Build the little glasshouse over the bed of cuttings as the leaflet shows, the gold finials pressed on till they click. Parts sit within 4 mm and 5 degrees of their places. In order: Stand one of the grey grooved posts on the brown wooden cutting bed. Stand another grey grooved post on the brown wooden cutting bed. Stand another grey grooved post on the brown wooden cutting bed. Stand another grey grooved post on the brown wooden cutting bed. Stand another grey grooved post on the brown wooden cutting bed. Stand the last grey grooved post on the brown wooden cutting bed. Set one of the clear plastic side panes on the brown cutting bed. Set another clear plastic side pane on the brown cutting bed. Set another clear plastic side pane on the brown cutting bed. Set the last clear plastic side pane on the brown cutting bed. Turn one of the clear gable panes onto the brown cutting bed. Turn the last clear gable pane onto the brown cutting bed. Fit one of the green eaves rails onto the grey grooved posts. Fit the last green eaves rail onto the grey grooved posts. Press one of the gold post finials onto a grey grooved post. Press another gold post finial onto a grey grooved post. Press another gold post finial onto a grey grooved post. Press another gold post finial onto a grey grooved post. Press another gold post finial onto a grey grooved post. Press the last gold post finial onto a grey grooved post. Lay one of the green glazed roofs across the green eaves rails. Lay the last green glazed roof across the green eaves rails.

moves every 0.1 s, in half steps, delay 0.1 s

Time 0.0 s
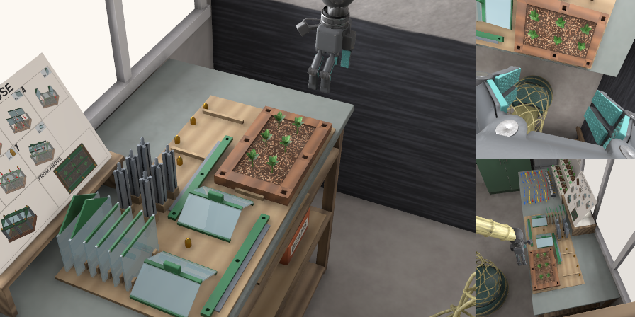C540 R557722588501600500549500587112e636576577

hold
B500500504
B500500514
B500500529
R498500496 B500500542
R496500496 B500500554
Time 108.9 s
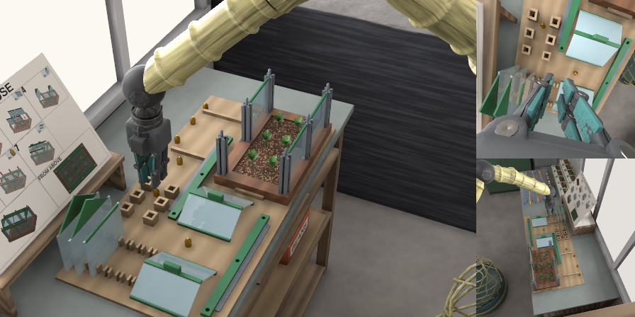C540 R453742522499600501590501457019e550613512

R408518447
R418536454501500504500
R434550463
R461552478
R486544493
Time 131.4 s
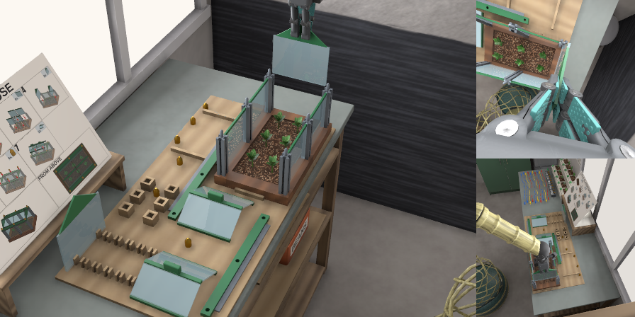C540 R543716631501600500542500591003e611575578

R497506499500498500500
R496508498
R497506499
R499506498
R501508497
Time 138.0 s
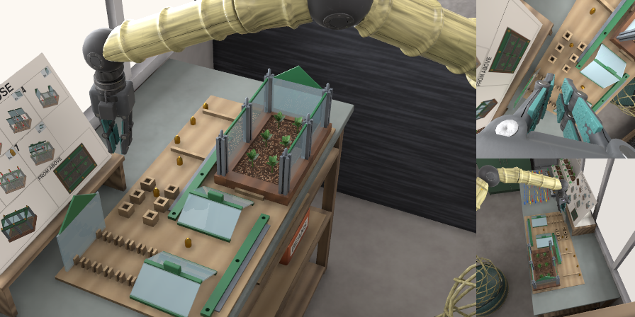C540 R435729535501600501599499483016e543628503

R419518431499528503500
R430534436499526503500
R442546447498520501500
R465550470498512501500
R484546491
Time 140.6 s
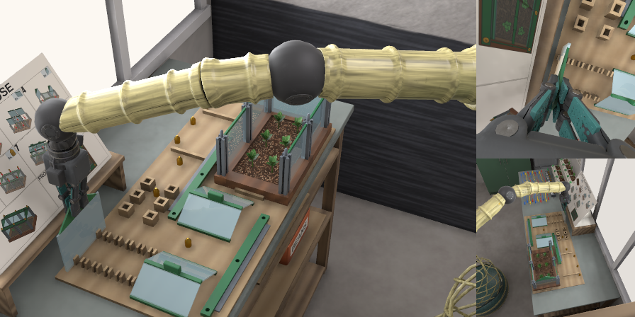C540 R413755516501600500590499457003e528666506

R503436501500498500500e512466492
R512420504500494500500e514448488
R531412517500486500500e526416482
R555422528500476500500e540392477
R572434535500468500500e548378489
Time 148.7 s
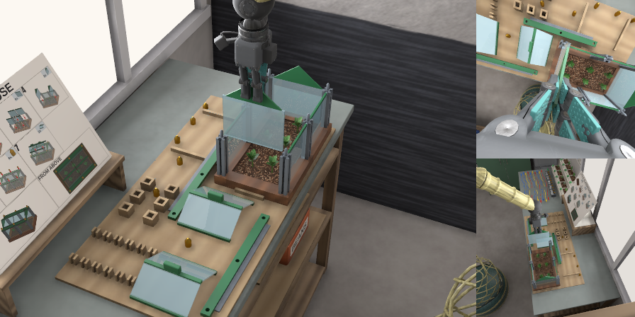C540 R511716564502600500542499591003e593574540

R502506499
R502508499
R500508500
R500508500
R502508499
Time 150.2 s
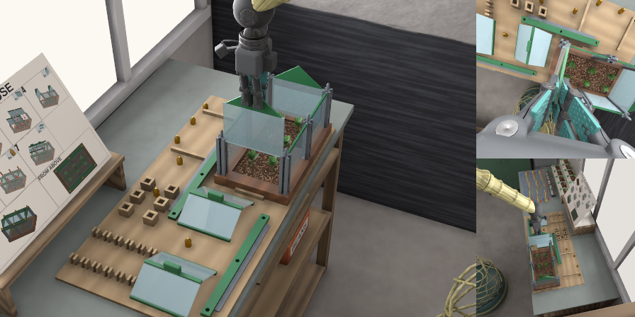C540 R511722564501600500542500591003e590576541

R500550500
R500560500
R500566500
R500568500
R502564499
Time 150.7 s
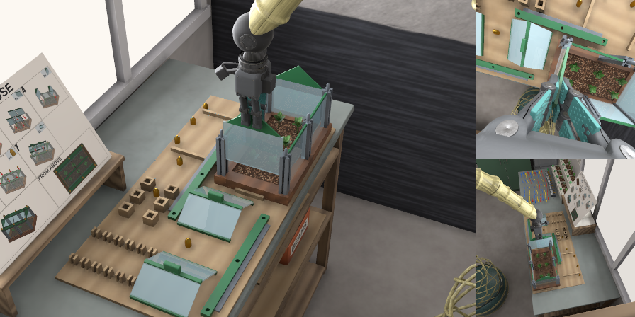C540 R511737564502600500542499591003e580582543

R502556499
R502538499
R502520499
R502508499
hold
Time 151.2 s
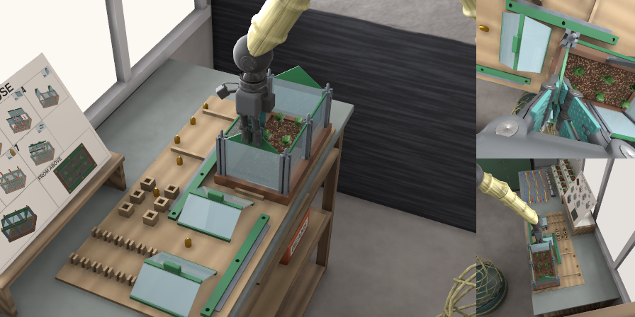C540 R511749564501600500542500591003e572589545

hold
hold
hold
R500502500500500500510
hold
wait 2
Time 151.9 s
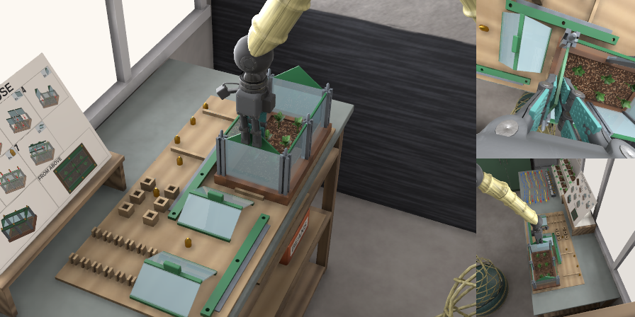C540 R511749564501600500542500591016e571589545

hold
hold
hold
R499480498
R499458498
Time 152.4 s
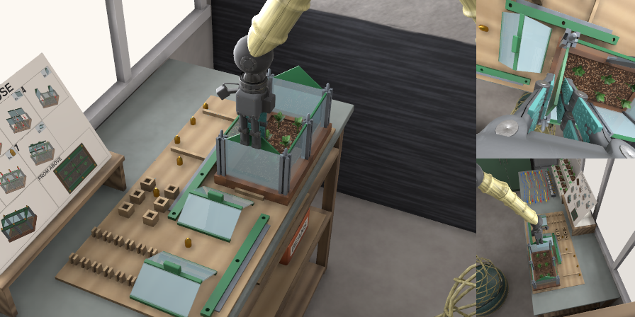C540 R511749564501600500542500591016e571589546

R502430499
R501414502500498500500
R495422506500490500500
R490444510499480498520
R482472517499472498500
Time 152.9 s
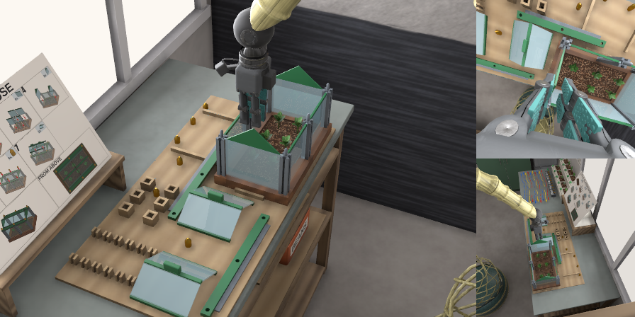C540 R511731564501600500539500592016e583580544

R480492521501466497500
R480506521501464497500
R477514520500464500500
R477518520500462500500
R479518522500462500500
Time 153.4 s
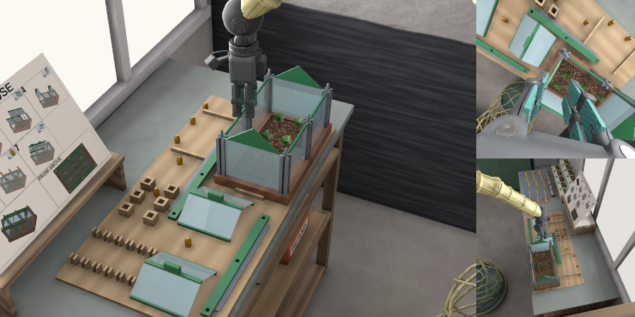C540 R506729569503600500510500600036e583582554

R480516521500464500500
R480516521500464500500
R481518518502462499500
R479518519502462499500
R479516522500464500500
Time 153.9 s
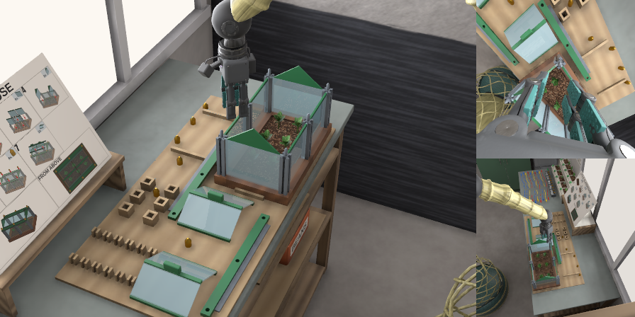C540 R500734575503600501474500597036e579588566

R479516522500464500500
R480516521500462500500
R480518521502462499500
R480518521502464499500
R479518519500464500500
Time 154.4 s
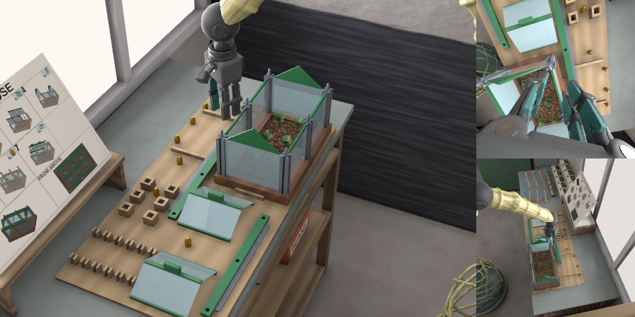C540 R494739582504600502442501581036e575595576

R479518522500464500500
R480524521502462499500
R479536519502464499500
R481550518500466500500
R484570516501472502500
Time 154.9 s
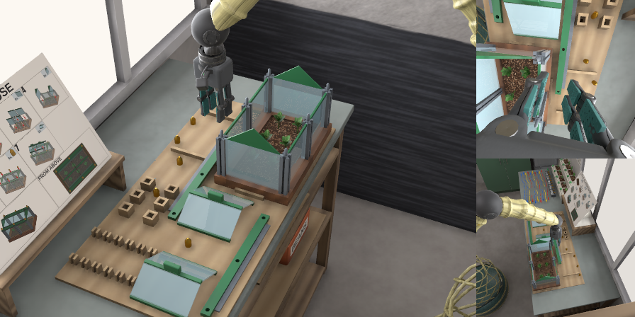C540 R488746587504600504417501556036e571603585

R491590511501480502500
R493600505501490502500
R497596499
R503576498
R503550498
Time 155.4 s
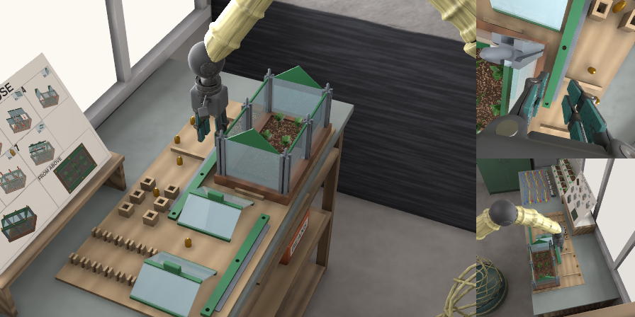C540 R486770590503600505409501542036e559618589

R502522499
hold
hold
hold
hold
R500512500499500498500
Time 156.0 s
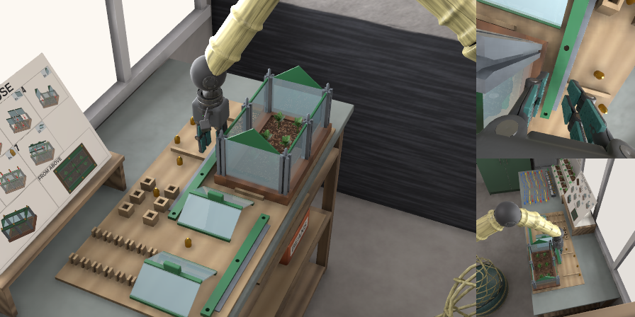C540 R486776590503600505410501543036e556622588

R502522503
R502530503
R501528502
R502524499
R502516499
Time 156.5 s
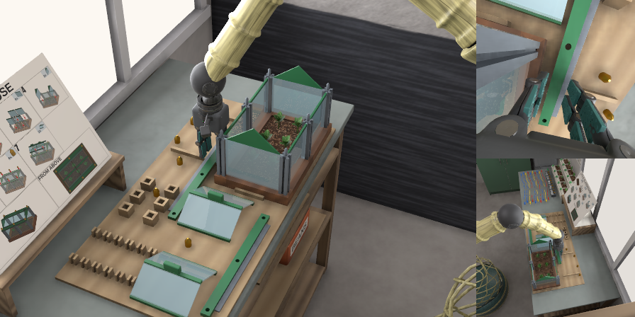C540 R486782591504600504410502543036e554627589

R502508499
hold
hold
R500500500500500500464
hold
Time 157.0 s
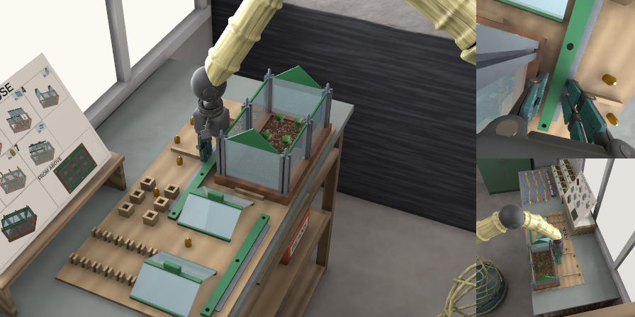C540 R486784591504600504410501543036e553628589

hold
R502500499
hold
hold
R501484497
R499464498
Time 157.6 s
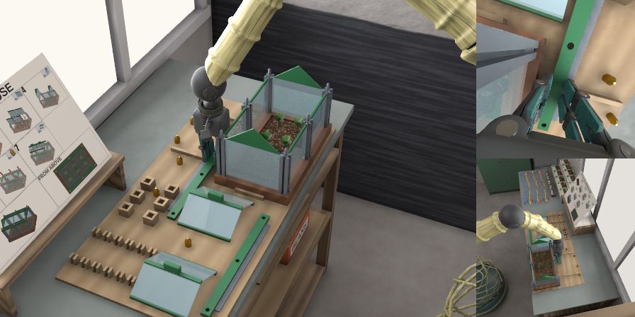C540 R486784591504600504410501543021e553628589

R499434498
R501410497
R501396497
R502390499
R514390503
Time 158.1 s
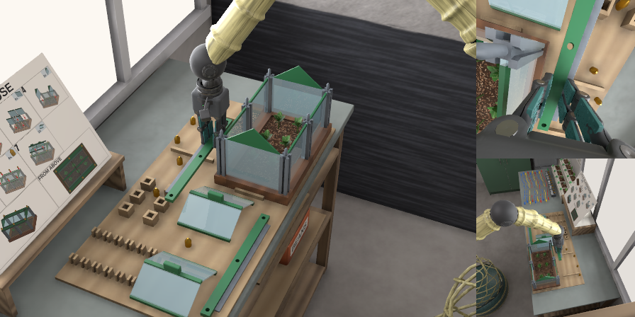C540 R486766590503600504410501543021e561616589

R532396507
R557408512
R577424513e587440525
R592442517497500499500e594446531
R601456521e594452528
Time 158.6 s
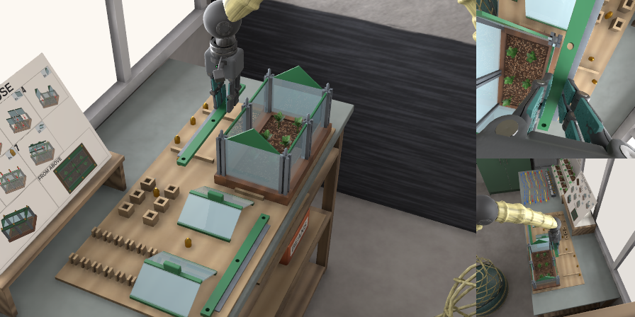C540 R497740593503600504410501543021e581598592

R607470522497500499500e593458526
R607478522497500499500
R610484522497500499500
R610488522
R610496522497500499500
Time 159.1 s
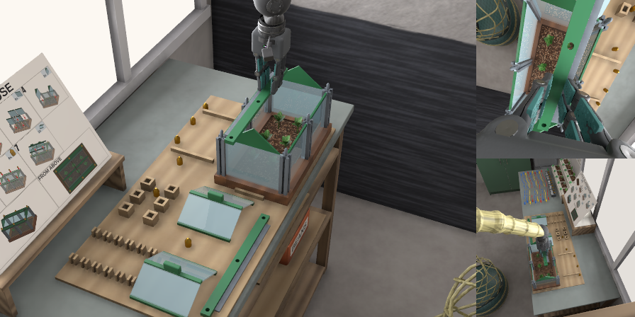C540 R525732598501600501409501542021e607587599

R608506521
R597524518
R578540515500500500500e517494496
R544546508e485502496
R519542504e471510500
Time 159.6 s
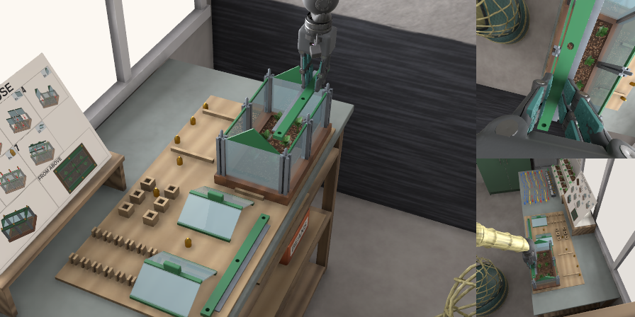C540 R552737604500600500409501542021e623583602

R506526501e478508503
Re494504502
hold
R501498497498500501500
hold
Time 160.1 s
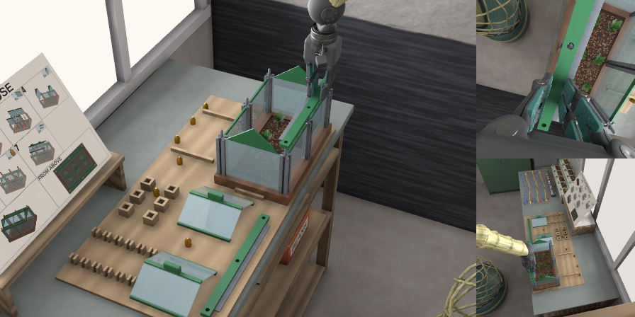C540 R554743604501600500409501542021e619584602

hold
hold
R502502499
R500506500499498498500
R498508501
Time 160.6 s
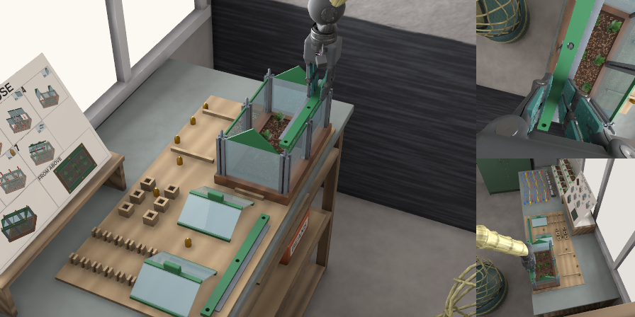C540 R554743604501600499409501542021e619584603

R498510501
R502510499498500501500
R502508499
R502508499
R499510498
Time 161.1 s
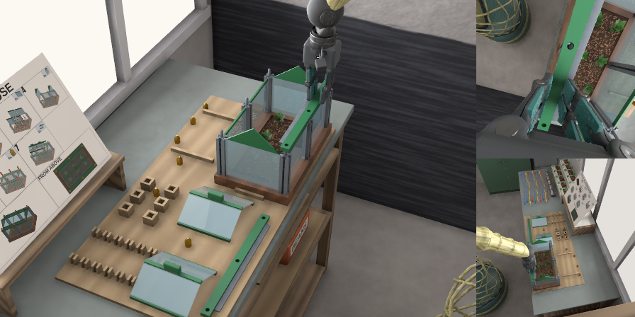C540 R554746604501600498409502541021e618586604

R499510498
R502508499
R502508499
R501508497
R499508498
